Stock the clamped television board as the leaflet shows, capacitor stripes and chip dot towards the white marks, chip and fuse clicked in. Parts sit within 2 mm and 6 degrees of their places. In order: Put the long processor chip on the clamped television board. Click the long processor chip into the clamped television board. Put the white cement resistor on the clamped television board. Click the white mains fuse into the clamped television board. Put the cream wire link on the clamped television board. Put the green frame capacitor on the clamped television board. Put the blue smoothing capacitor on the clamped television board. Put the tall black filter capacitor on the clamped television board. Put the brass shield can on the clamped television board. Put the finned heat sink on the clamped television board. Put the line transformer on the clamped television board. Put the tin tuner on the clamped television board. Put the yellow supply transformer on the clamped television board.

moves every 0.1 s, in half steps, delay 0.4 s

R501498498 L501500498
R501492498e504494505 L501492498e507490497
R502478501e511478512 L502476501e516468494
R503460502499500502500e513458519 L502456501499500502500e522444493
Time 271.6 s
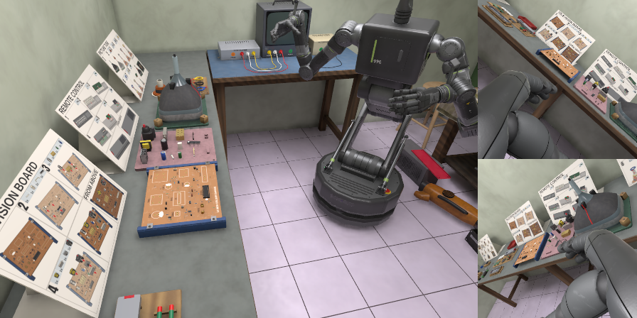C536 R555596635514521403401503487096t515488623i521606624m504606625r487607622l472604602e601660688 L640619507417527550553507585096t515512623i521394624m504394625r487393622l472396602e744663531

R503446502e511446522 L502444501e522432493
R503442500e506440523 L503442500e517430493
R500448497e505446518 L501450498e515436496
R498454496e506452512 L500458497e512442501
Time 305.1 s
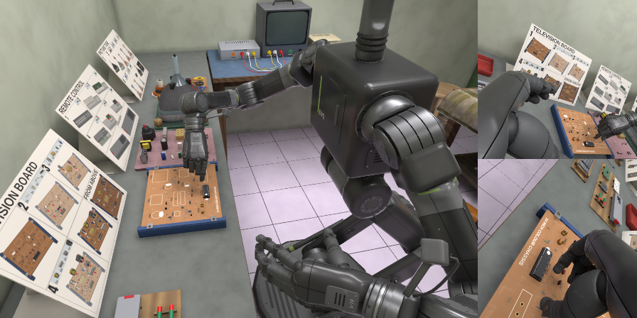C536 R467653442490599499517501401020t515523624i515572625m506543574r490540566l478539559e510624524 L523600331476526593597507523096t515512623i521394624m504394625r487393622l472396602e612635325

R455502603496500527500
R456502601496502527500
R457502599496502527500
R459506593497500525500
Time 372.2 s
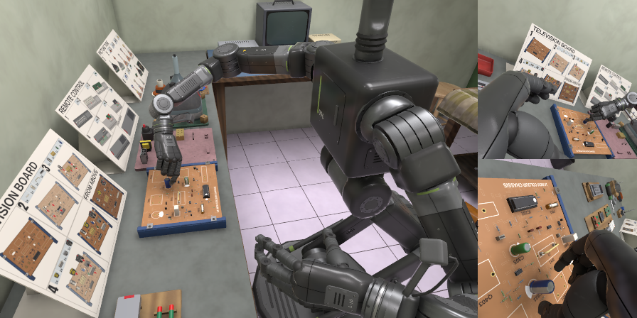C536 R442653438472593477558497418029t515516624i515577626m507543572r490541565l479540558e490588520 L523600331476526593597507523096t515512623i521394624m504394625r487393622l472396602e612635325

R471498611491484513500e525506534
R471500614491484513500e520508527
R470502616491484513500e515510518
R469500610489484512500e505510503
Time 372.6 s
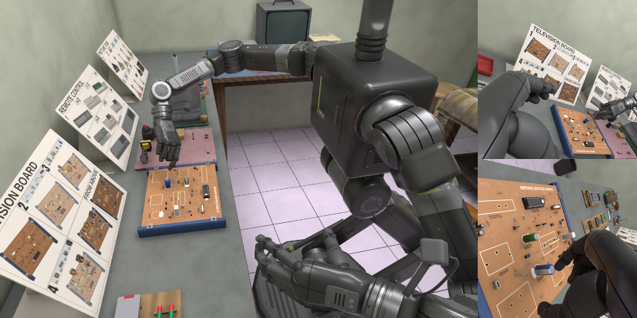C536 R438649454468590471565498424029t515516625i515577625m507543574r490541566l478539559e495588529 L523600331476527593597507523096t515512623i521394624m504394625r487393622l472396602e612635325

R471504607490484510500e496510492
R472508600491484509500e486516475
R475514585493486510500e479522463
R482524563495490507500e475524456
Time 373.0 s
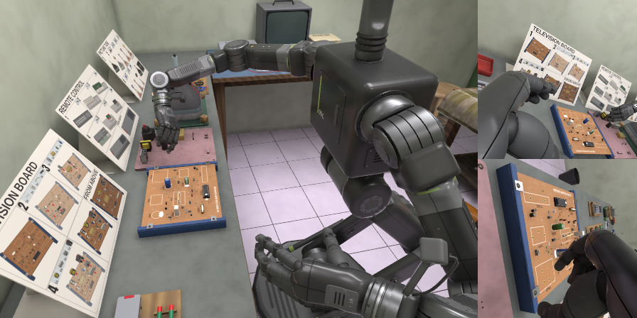C536 R432648476464585461573499432029t515516625i515577625m507543574r490541566l478539560e499590533 L523599332476527593597507523096t515512623i521394624m504394625r487393622l472396602e613635325

R488530541497494505500
R495522518
hold
R498500499
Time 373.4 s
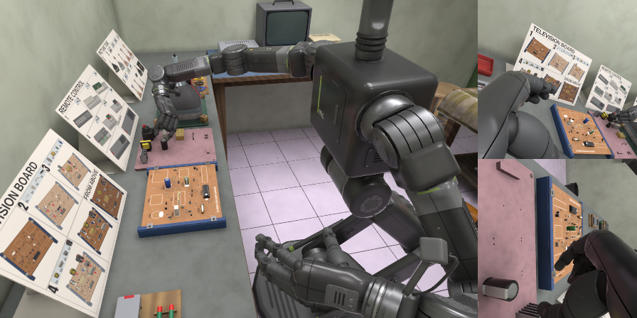C536 R427650495463579451580500440029t515516625i515577625m507543574r490541566l478539560e495594527 L523599332476527593597507523096t515512623i521394624m504394625r487393622l472396602e613635325

hold
hold
hold
R500498500
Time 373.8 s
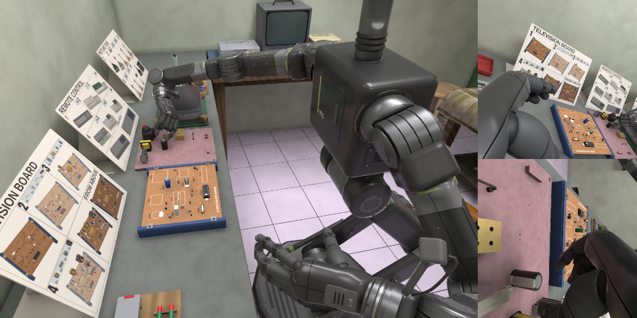C536 R426654499463578449581500441029t515516625i515577625m507543574r490541566l478539560e493596523 L523600332476527593597507523096t515512623i521394624m504394625r487393622l472396602e613635325

R502500501t500503500i500497500
R503516502t500506500i500495500
R505534506i500495500
R504536505t500505500i500495500
R502526504t500505500i500495500
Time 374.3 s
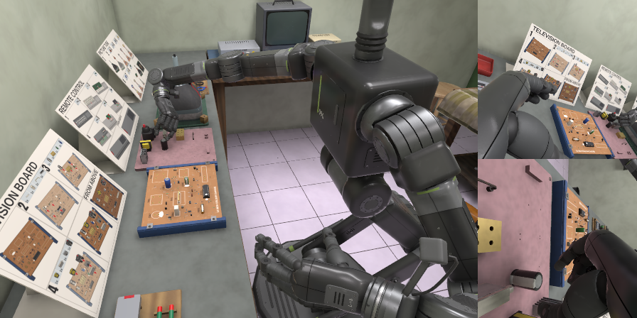C536 R426654499463578450581500441028t515517625i515576625m507543574r490541566l478539560e493596523 L523600332476527593597507523096t515512623i521394624m504394625r487393622l472396602e613635325

R501514498t500505500i500495500
Rt500505500i500495500
R500500500t500506500i500495500
Rt499506500i500495500
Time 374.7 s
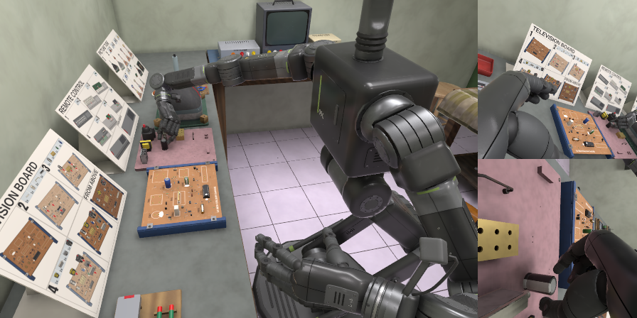C536 R426660500463578450581500441018t516523625i515570625m507543574r490541566l478539560e492599519 L523600332476527593597507523096t515512623i521394624m504394625r487393622l472396602e613635325

Rt499501500i500497500
Rt500504498i500495498m500500499r500500499l501500499
Rm500500497r500500497l501500498
Rt501508498i501494498l501500497
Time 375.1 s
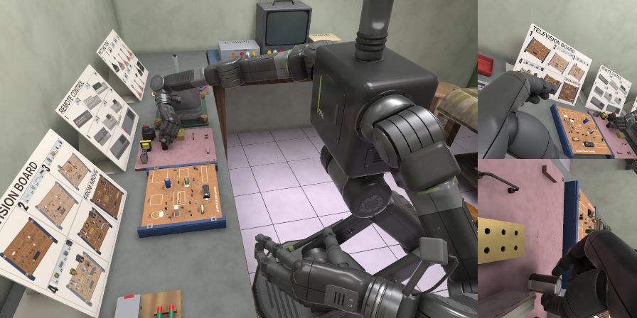C536 R427661500463578450581500441011t515528625i515565626m507543574r490541566l478539560e492599518 L523600332476527593597507523096t515512623i521394624m504394625r487393622l472396602e613635325

Ri501494499m500500497r500500497
R500492500t501507499m500500497r499500497l500501498
R500480500
R500460500500502500500
